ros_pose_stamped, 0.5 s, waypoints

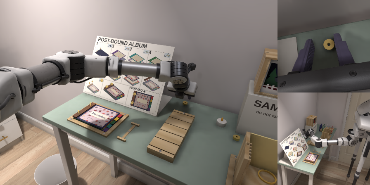R 892 -285 53, 67 -11 -74, -15 -99 0, 36. Base. Camera 131 -333 468, 83 29 -48, 34 -94 1
pose: {position: {x: 0.8916, y: -0.2848, z: 0.0527}, orientation: {x: 0.930, y: -0.071, z: 0.360, w: 0.030}}
gripper: {position: 0.0358}
base: {forward: 0.0000, left: 0.0000, turn_left: 0.000}

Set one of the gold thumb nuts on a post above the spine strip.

pose: {position: {x: 0.8956, y: -0.2898, z: 0.0187}, orientation: {x: 0.928, y: -0.077, z: 0.363, w: 0.034}}
base: {forward: 0.0000, left: -0.0001, turn_left: 0.000}
